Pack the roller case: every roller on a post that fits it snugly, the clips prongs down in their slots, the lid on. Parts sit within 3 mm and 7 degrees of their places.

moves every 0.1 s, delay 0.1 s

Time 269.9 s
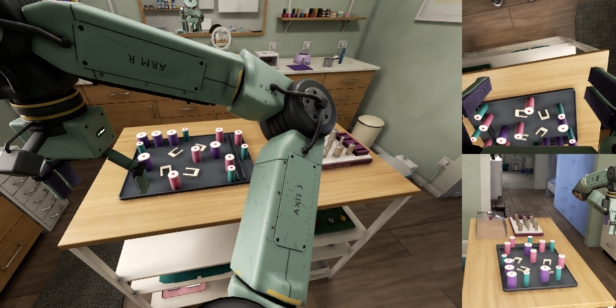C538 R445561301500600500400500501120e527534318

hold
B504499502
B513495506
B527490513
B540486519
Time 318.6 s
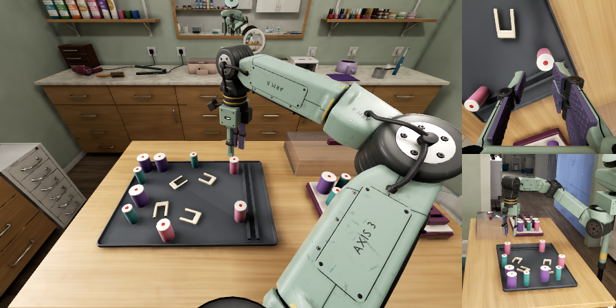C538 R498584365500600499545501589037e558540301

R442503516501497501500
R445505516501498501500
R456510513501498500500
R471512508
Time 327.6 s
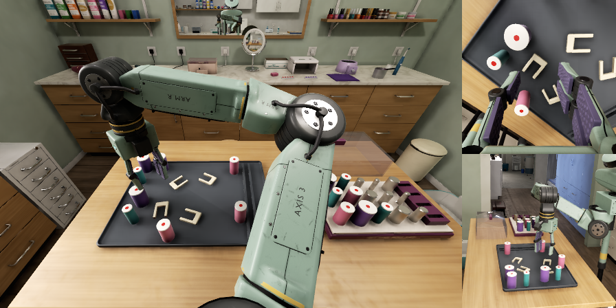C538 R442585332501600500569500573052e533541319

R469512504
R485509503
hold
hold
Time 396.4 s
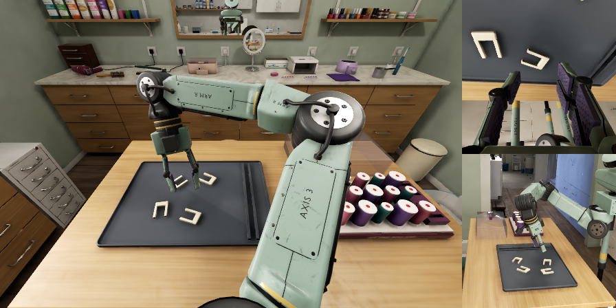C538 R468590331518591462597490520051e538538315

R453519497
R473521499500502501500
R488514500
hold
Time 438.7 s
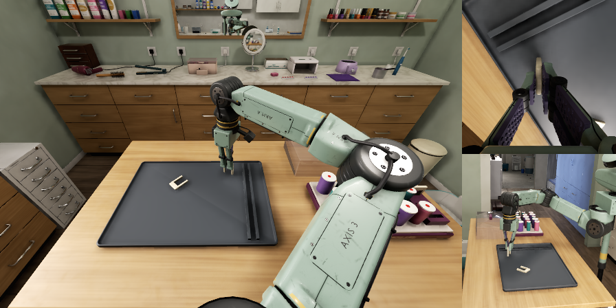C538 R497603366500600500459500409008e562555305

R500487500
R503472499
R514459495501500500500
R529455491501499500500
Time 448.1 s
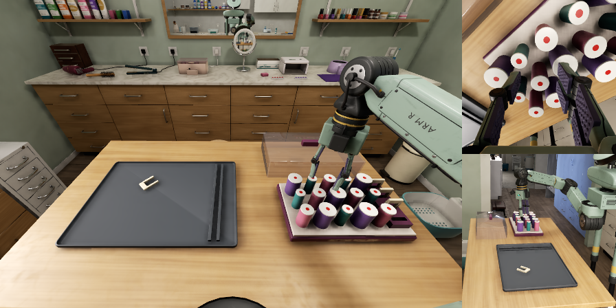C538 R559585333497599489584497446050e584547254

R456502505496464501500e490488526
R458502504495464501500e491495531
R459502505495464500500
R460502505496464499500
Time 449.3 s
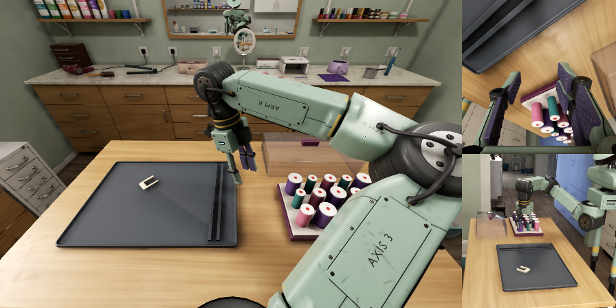C538 R505587340529595491549493587050e564541294

R455503506500465496500
R452503506501465496500
R447502507501464497500
R442502508501464497500
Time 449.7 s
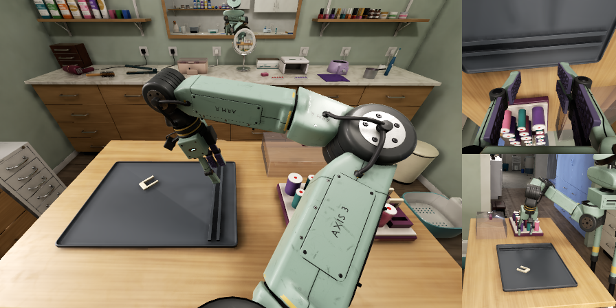C538 R485588342535593509498492600050e552540307

R438503509502467497500
R437503508502470498500
R435503508502474499500
R435505509502478499500
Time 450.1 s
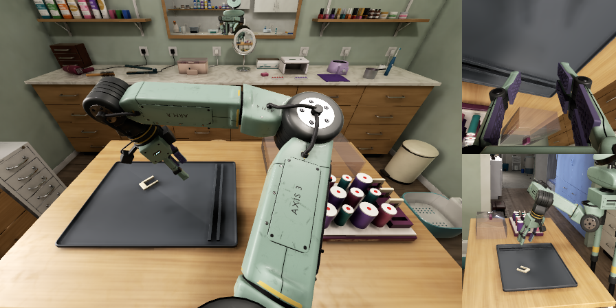C538 R459589346530592526451491587050e532540319

R436509509502481499500
R441513508502484500500
R455518505502488501500
R473521503502493501500
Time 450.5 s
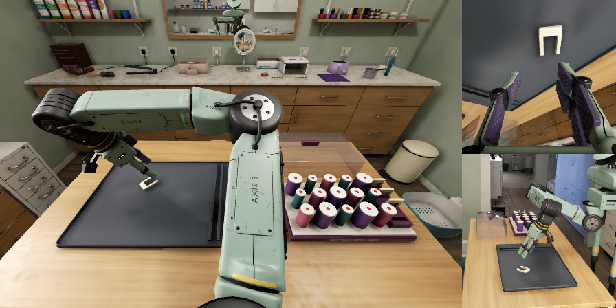C538 R432594349524590535430491571050e510541326

R489514502501497501500
R498505502
hold
hold
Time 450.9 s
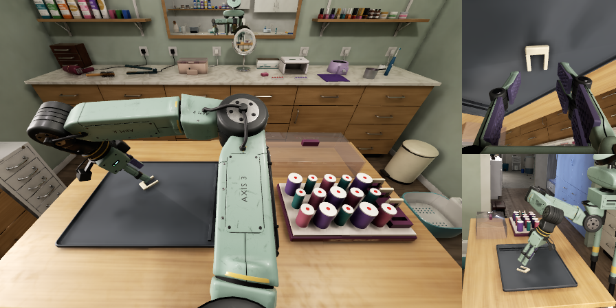C538 R428598349522590538427490567050e504544327

R499509500
R499518501
R499521501e499512505
R500519501e500512505
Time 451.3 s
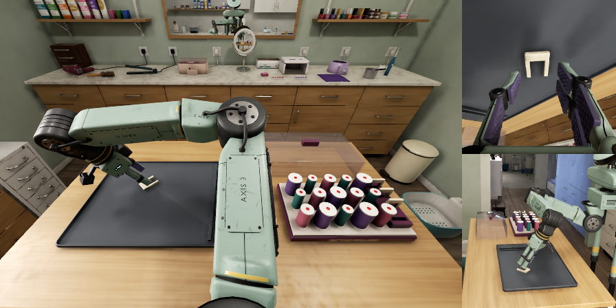C538 R427603350522590538427490567050e504546328

R500513500
R500507500500500500479
R500503500
R500502500
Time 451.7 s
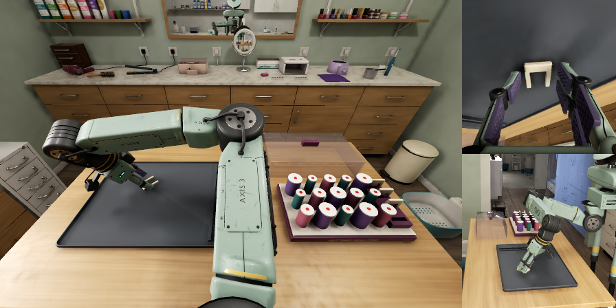C538 R427609350522590537427490567049e504550330

hold
hold
hold
hold
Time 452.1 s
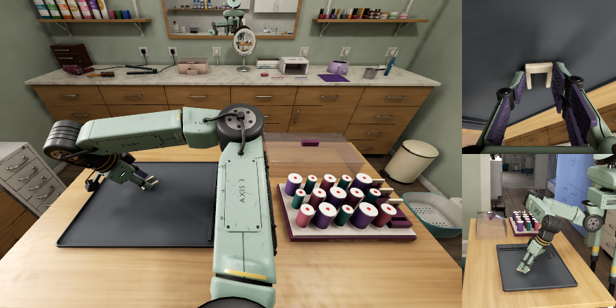C538 R427609350522590537427490567037e504550330

R500486500498500500500
R498474502494501500490
R492474507482501499500
R486481512470501499500
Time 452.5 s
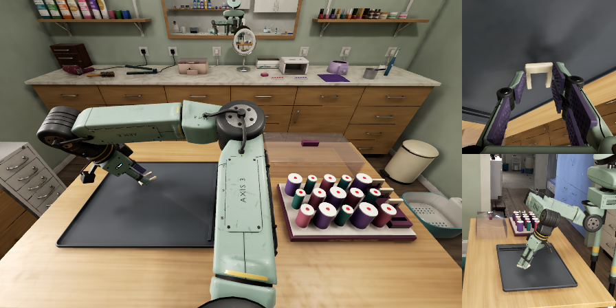C538 R426602350522593531427495568037e504548329

R484490514465500502500e469510503
R486496511465500506500e471508501
R487498509467501511500e476512502
R487500509468502515500e480516502
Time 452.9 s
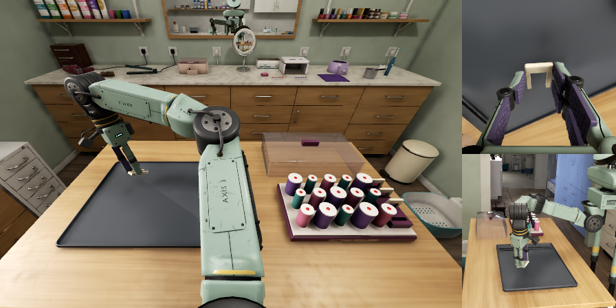C538 R420597355517596480427526563037e492551330

R488500510471503518500e484523503
R488499509473505522500e488529506
R487499510476506525500
R486500512479508528500
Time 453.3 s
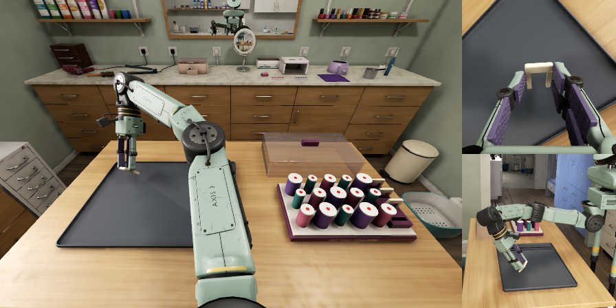C538 R415597359489580441421529554037e484561331

R484501514483510530500
R482503516487511530500
R483510516491511526500
R487515513495508518500
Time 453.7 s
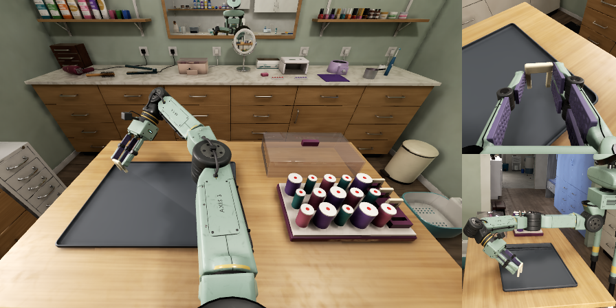C538 R408598365451551429421508560037e486575334

R492512508498505510500
hold
hold
hold
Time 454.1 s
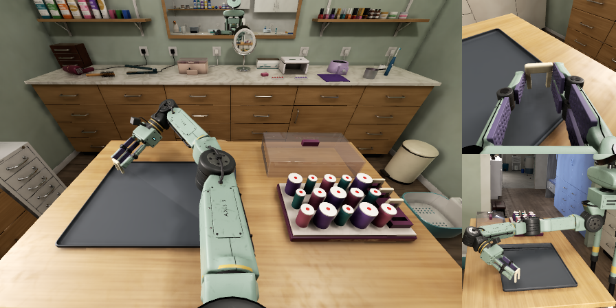C538 R405601368441542431424500565037e489583334

R500504500
R500507500
R500508500
R500508500500500500515
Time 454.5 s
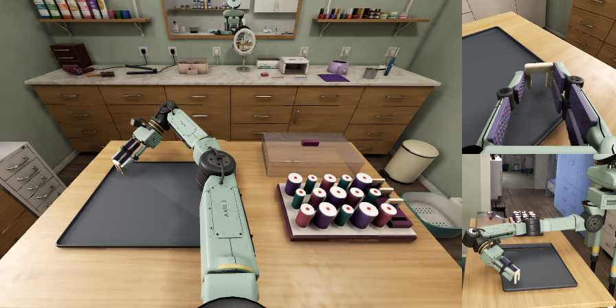C538 R405603368441542431424500565037e489583334

hold
R500502500
hold
hold
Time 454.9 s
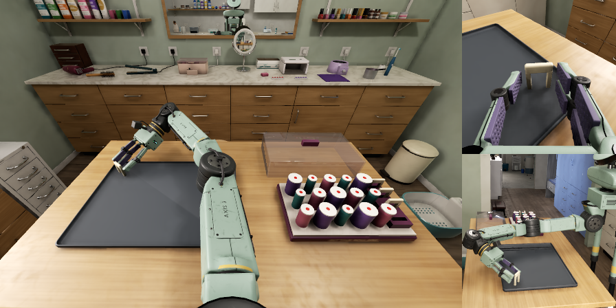C538 R405605368441542431424500565052e489584334

hold
hold
hold
hold
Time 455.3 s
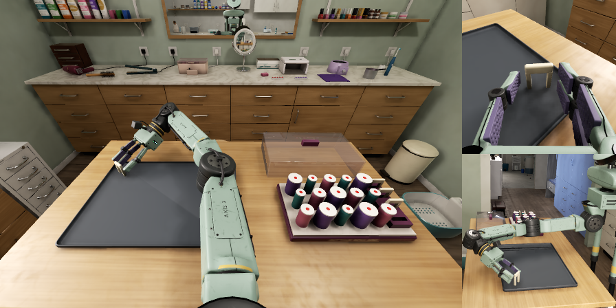C538 R405605368441542431424500565052e489584334

hold
hold
hold
hold
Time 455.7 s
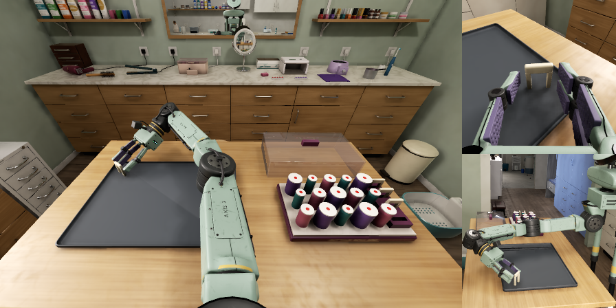C538 R405605368441542431424500565052e489584334

R500487500
R500476500499500498500
R500476500498502487500
R500485500497505475500
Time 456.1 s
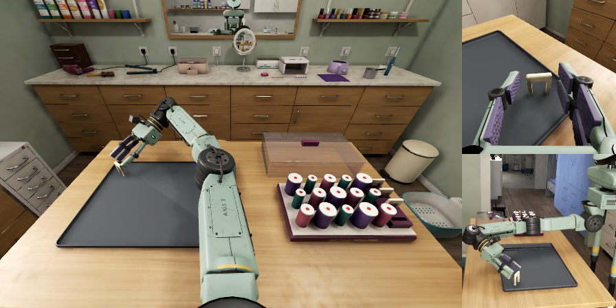C538 R405599368442544431424503565052e488582334

R499490499498508468500
R500493498499510466472
R500496498502512468500
R499497499504515469500
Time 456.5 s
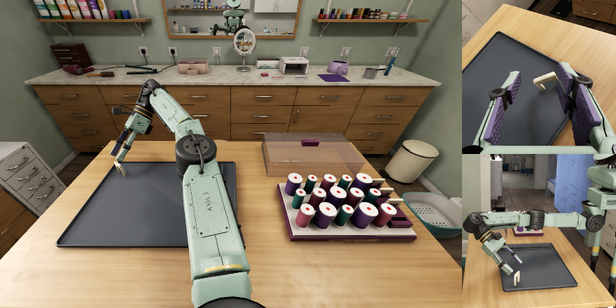C538 R405595368459565436443536574048e478570332

R499497499506517470500
R498498498508518472500
R498498497510521474500
R498498498512522476500
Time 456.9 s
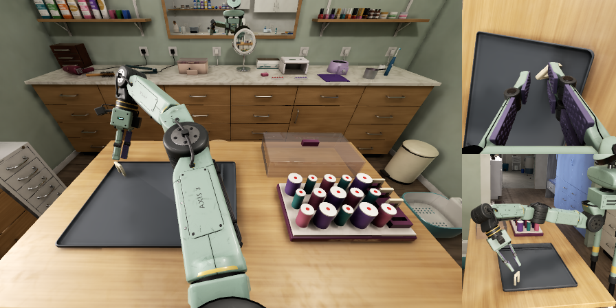C538 R404594367478585452483545588024e475560329

R499498499514524479500e508473495
R497498498515525482500
R498498497517527485500
R496498496518526488500
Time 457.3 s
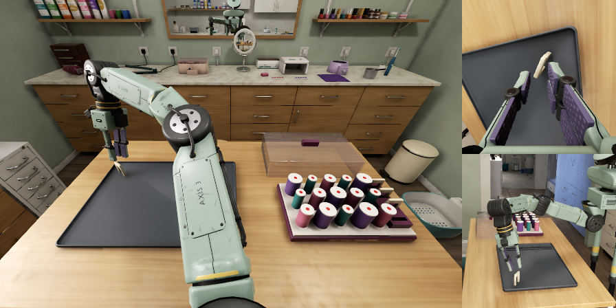C538 R403593366492597477527525593024e479549327

R496498495516523491500e506484495
R496498495512518495500e504496500
R497499498507510498500e503501501
hold
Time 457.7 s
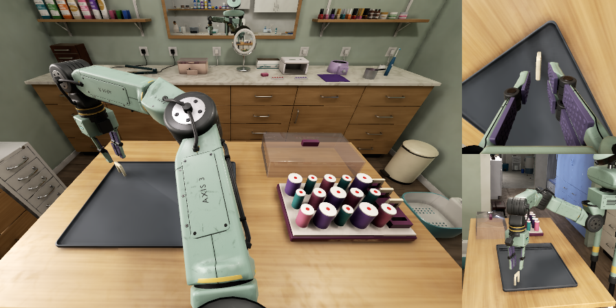C538 R402592364500600499556501583024e482542325

hold
R500500499
R500502499
R500510499500501500500
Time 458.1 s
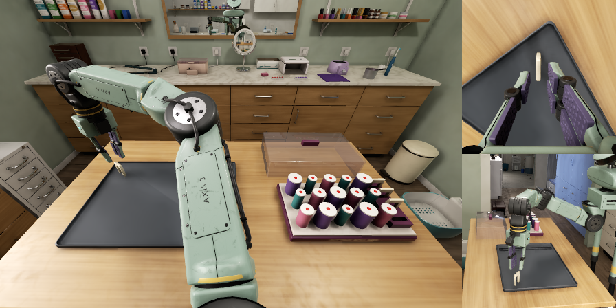C538 R402592364500600500556500583024e482542325

R500519500500502500500
R500521500
R500518500
R500512500
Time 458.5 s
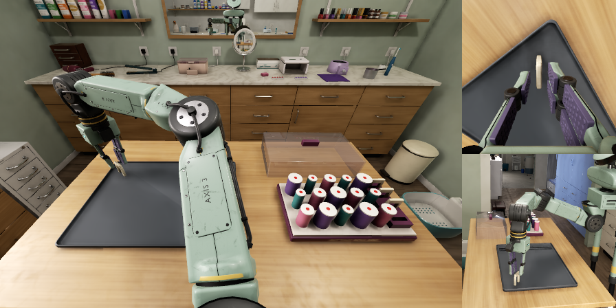C538 R401599364500600500558500582024e483545326

R500507500500500500476
hold
R500501500
hold
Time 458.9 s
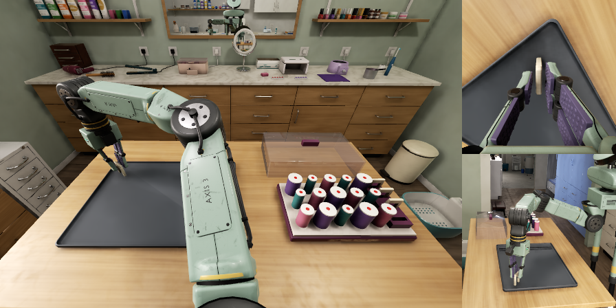C538 R402602364500600500558500582014e484546327

hold
hold
R500487500
R502472499
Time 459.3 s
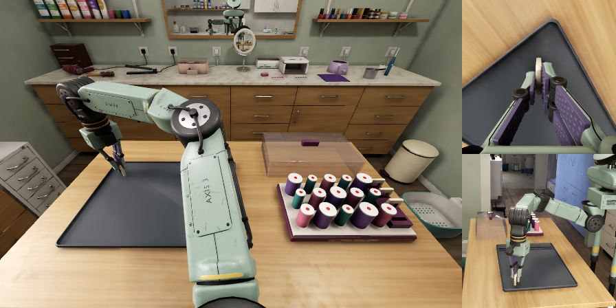C538 R402602364500600500558500582007e484546327

R515459495500503500500e511487497
R531456492499507500500e527486498
R547464489499510500500e544491501
R557477486498511499500e556494499
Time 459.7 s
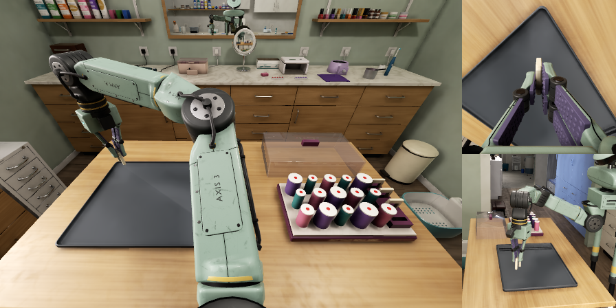C538 R410585362499600500563501578007e490541325

R562488485498512499500e562494495
R563494484497514499500e563496490
R565497483497517500500e563506489
R565498483497519500500e561508485
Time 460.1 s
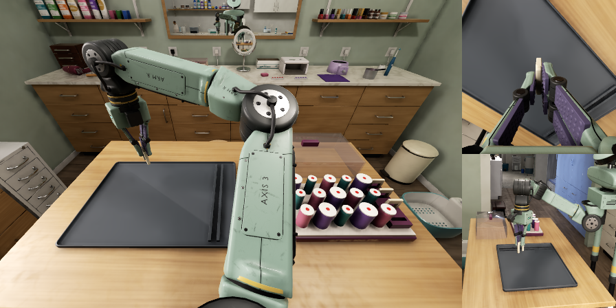C538 R436580355499600499577502564007e515538323

R564499483497521500500
R564499483497523500500
R565499483497526500500
R564499483496528501500
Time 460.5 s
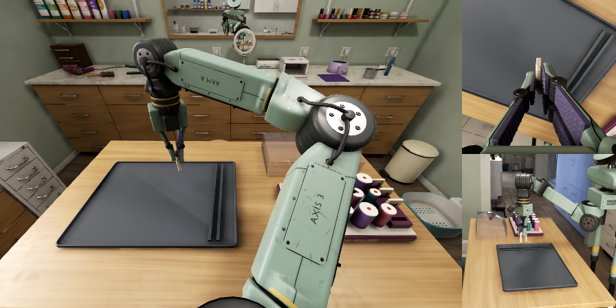C538 R463579348497600497593504537007e541540314

R564499483496530502500
R564499484497532502500
R561498484497532501500
R560498484497533502500
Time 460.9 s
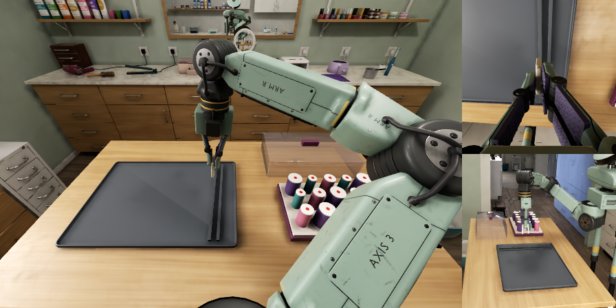C538 R490579341492600496599508492007e564540294

R560499484498533502500e532506445
R560499485499532502500
R561499485499532502500
R562499484499532503500
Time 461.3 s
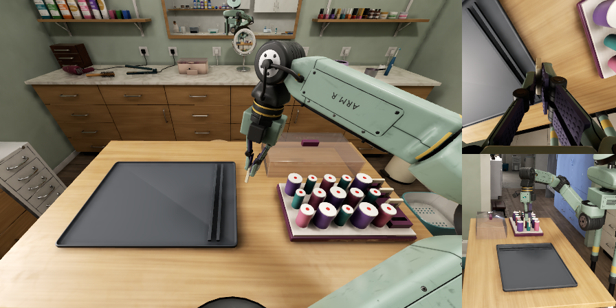C538 R516578335487599499584511447007e578542270

R562499484499530503500
R563499484500529502500
R562498485500527501500
R562498485500524501500
